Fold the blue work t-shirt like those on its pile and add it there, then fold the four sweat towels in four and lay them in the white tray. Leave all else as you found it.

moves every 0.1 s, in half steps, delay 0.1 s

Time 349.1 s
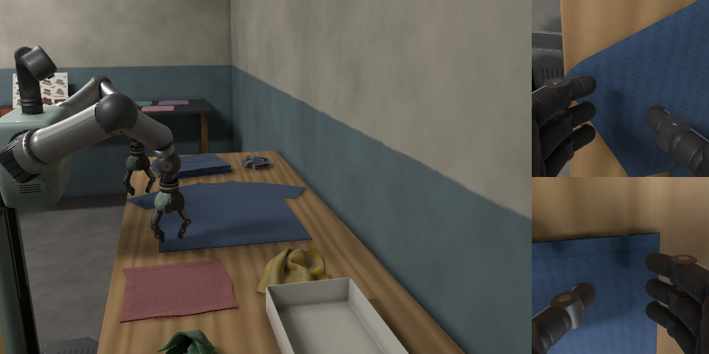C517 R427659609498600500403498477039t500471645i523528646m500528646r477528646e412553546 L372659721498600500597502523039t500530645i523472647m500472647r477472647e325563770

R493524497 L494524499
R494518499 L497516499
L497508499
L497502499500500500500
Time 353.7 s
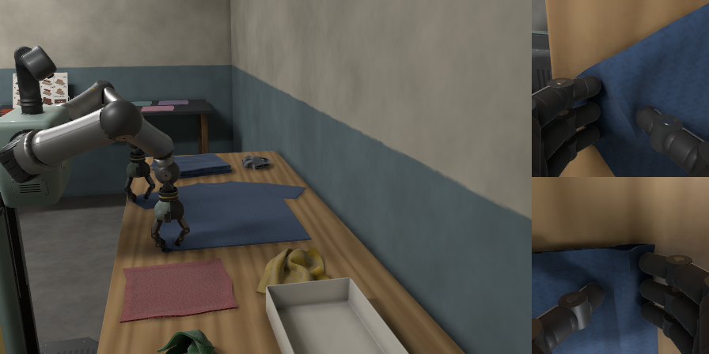C517 R426665609499600500403499477022t500482642i523522645m500522645r477521645e414557547 L373665721500600500597500523023t500518642i523478645m500478645r477478645e327568771

R502504499t500510497i500492499m500492499r500492499 L503502501t500490497i500507499m500507499r500508499
R502504499t500503501i500496500m500496500r500496500 L503502501t500497501i500504500r500505500
R503504501i500498501m500497501 L503504501m500503501
R504506500t500498503m500498501r500500501 L504504500t500503504i500501501m500501501r500501501
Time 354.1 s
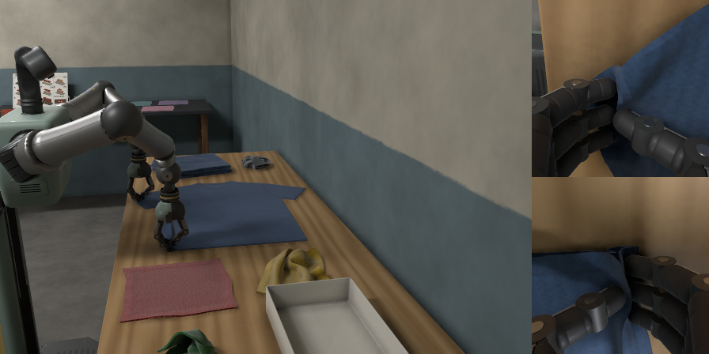C517 R427666610499600500403499477000t500495638i523511643m500513644r477511643e414557547 L374666722500600500597500523000t500504637i523488643m500488643r477488643e327568771

R504506500i500500501r500499501 L504504500t500503503
R504508500t500498502i500500501 L504506500t500504503i500500501m500500501r500500501
R504508500t500503500i500497500m500496500r500497500 L506506501t500500501i500502501m500502501r500501501
R504506500 L506504501
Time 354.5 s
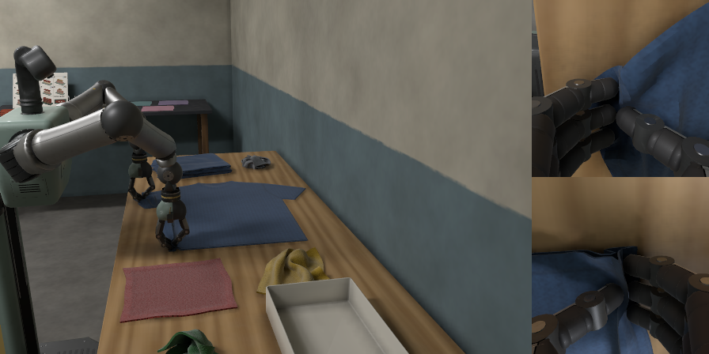C517 R428666610499600500403499477001t500493640i523511644m500512644r477511644e415557548 L374666722500600500597500523000t500506640i523489644m500489644r477489644e328567771

R506506501t500509496i500494498m500493498r500494498 L506504501t500493497i500505499m500505499r500505499
R506506501t500511495i500493498m500491498r500493498 L506506501t500488495i500507498m500507498r500508498
R504506500t500511494m500490497r500493498 L506506501t500488495i500507498m500508498
R504506500t500511495i500496499m500489497 L506504501t500490495r500506499
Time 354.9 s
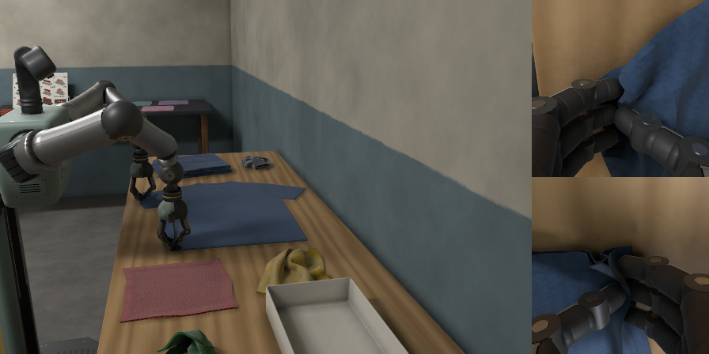C517 R429665610499600500403499477000t500495640i523506643m500513645r477506643e415557548 L376666722500600500597501523000t500503640i523493643m500491644r477493643e329567771

R504506500t500511495i500497500m500488497r500496499 Lt500490495i500504499m500510497r500504499
Lm500511497
Rm500486496 Lt500490495i500503500m500512497r500502500
Rt500511494i500497499m500485496r500497499 Lr500502500
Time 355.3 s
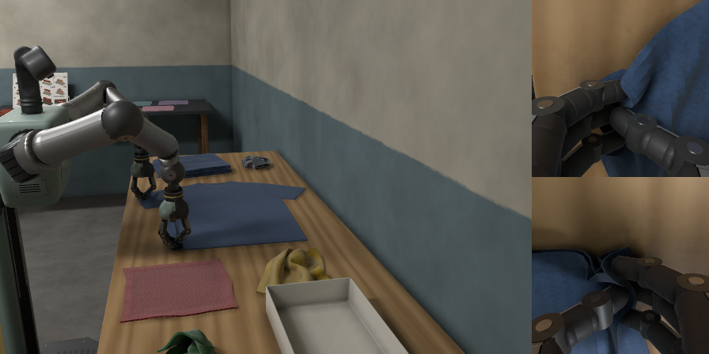C517 R430665610499600500403499477000t500498640i523502643m500514646r477503643e415557548 L376665722500600500597500523000t500500639i523499642m500489645r477499642e329567770

L500504500
R499506498r500497499 Lt500490494i500502499m500513496r500502499
Rt500511494r500497499 Lt500489494i500502499m500514495
R499506498
Rm500484495 Lr500501500
Rr500497499
Li500501500
Rt500512494i500498500 Lr500501500
hold
R500502500 L499494498
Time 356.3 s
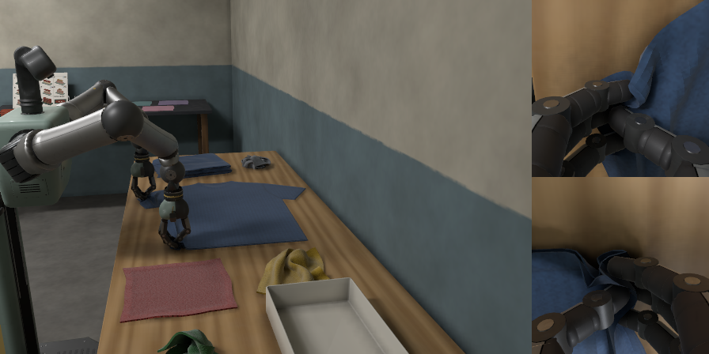C517 R430665610499600500403499477000t500498641i523500642m500514647r477501643e415557548 L377665722500600500597500523000t500499640i523502642m500489646r477502642e329567770

R500494500501500497500t500512493r500497499 L502472499i500501500
R502486499i500498499m500483494r500496499 L504456500t500489494m500516495
R501482497t500512493m500482494 L508450502502502499500r500501500
R503484498 L514452503i500501500
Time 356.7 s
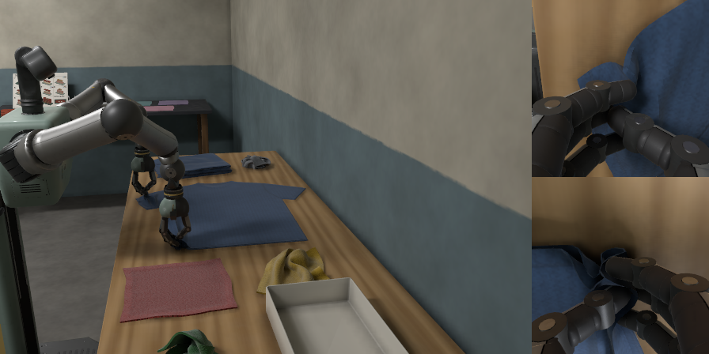C517 R430663611500600500403500477000t500499641i523498642m500514647r477500643e414556548 L377658722500600500597500523000t500499640i523502642m500488647r477502642e327565770

R506486501t500513493 L519454504i500502500m500517494r500501500
R506488501i500499500m500482493r500497499 L517466504t500488493i500502499r500501499
L507484500r500501500
Ri500499500m500481493 L500496500m500517493r500501500
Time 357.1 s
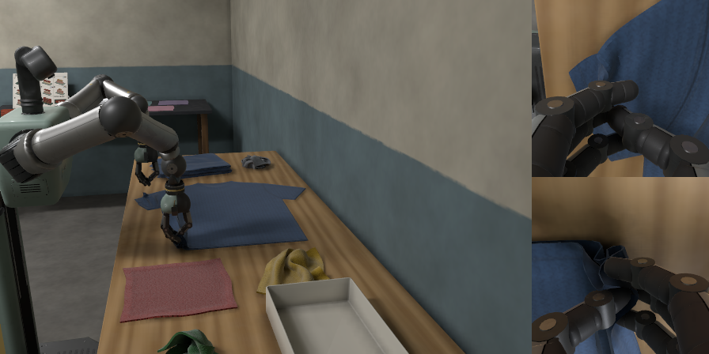C517 R432660611500600500403500477000t500499641i523498642m500514648r477499643e413554547 L381650723500600500597500522000t500499640i523504642m500488648r477504641e327561769

Rt500513492r500497499 Lm500518493r500501500
Ri500499500 Lt500491495i500499501m500516494r500499501
Lt500496498i500496503m500512496r500497502
Rr500497498 Lt500503500i500491504m500506497r500491503
Rt500514492 L496502498t500522504i500478505m500489500r500479505
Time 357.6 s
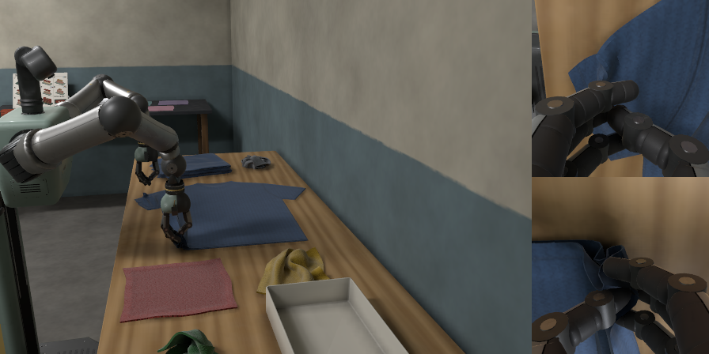C517 R432660611500600500403500477000t500499641i523497642m500514648r477499643e413554547 L381650723500600500597500522000t500499641i523503642m500488648r477503642e327561769

L496506498t500535504i500468504m500479500r500468504
Rr500497499 L496508498t500537503i500467502m500473500r500467502
Ri500499500 L493510497t500527500i500477500m500479499
L492510495t500516499i500486499m500487499r500485499
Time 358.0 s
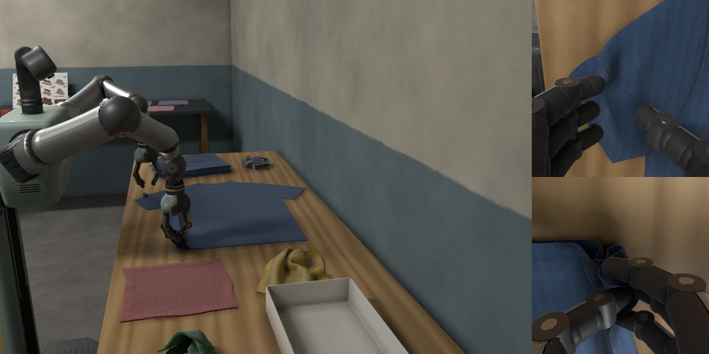C517 R432660611500600500403500477000t500499641i523497642m500514648r477498643e413554547 L381651723500600500597500522037t500527646i523474648m500471648r477474648e327561769

Rm500480493 L494512494i500493499m500494499
Rm500480492 L495512496
Ri500499499r500497498 L493512497t500501500m500500499
L493512497
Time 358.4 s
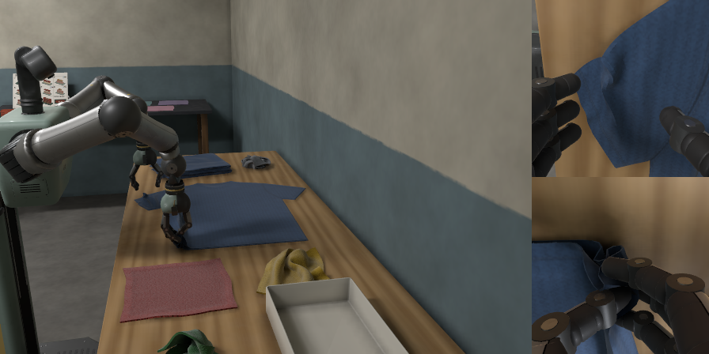C517 R432660611500600500403500477000t500499641i523496642m500514649r477498643e413554547 L380653722500600500597500522065t500542645i523460647m500459647r477460647e328562769

L495514496
Rr500497499 L495514496
L495512496
L496512498
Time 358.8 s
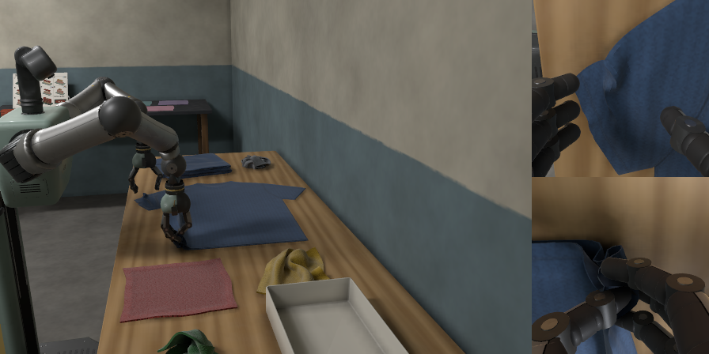C517 R432660611500600500403500477000t500499641i523495641m500514649r477498642e413554547 L379656722500600500597500522065t500542645i523460647m500460646r477459647e328564770

L496512498
L496514498
L496514498
L496512498
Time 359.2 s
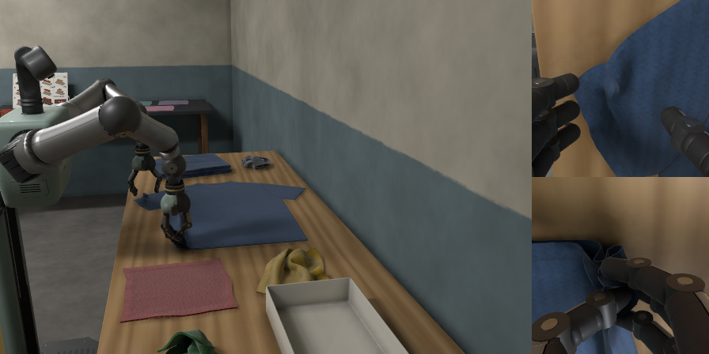C517 R432660611500600500403500477000t500499641i523495641m500514649r477497643e413554547 L378659722500600500597500522065t500542645i523460647m500460646r477459647e329565770

L497512499500498500500
L497514499
L497512499
L499510498
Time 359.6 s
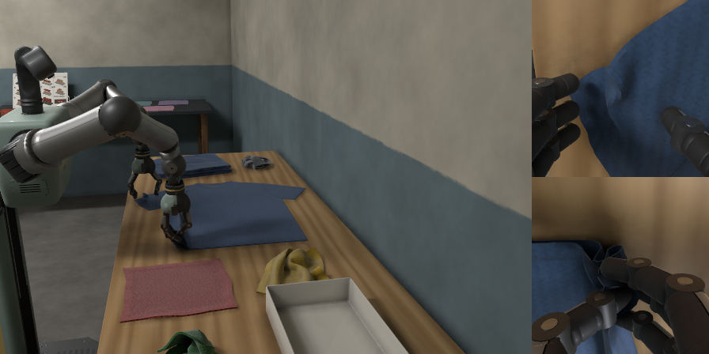C517 R432660611500600500403500477000t500499641i523495641m500514649r477497643e413554547 L378662721500600500597500523065t500542645i523460647m500460646r477459647e330566770

L499508498
L497506499
hold
hold
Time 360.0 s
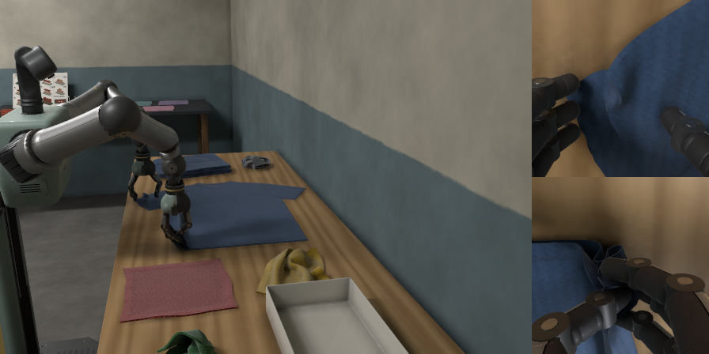C517 R432660611500600500403500477000t500499641i523495641m500514649r477497643e413554547 L378663721500600500597500523065t500542645i523460647m500460646r477459647e330567770

L499500498
L499502498
L499504498
L499504498
L499504498
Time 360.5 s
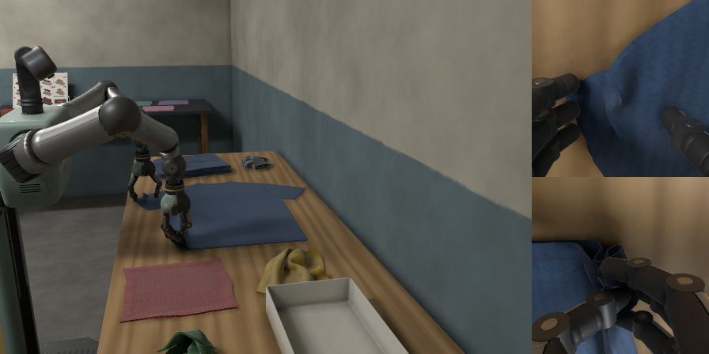C517 R432660611500600500403500477000t500499641i523495641m500514649r477497643e413554547 L378664721500600500597500523065t500542645i523460647m500460646r477459647e330567770

L497506499
L497506499
L497504499
L497506499m500500501
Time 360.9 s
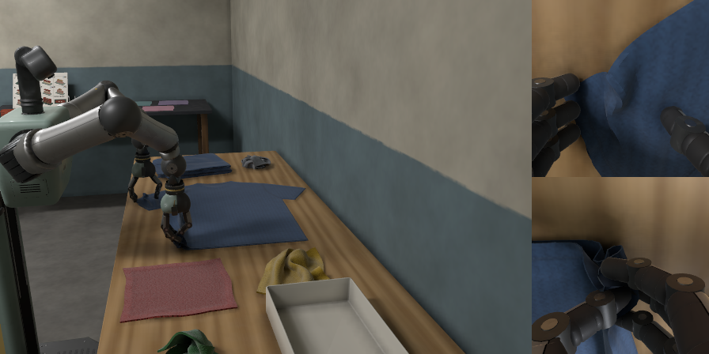C517 R432660611500600500403500477000t500499641i523495641m500514649r477497643e413554547 L378665721500600500597500523065t500542645i523460647m500460646r477459647e331568770

hold
hold
Lm500499501
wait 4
L497504499500500500500
L498506501498500501500m500499501
hold
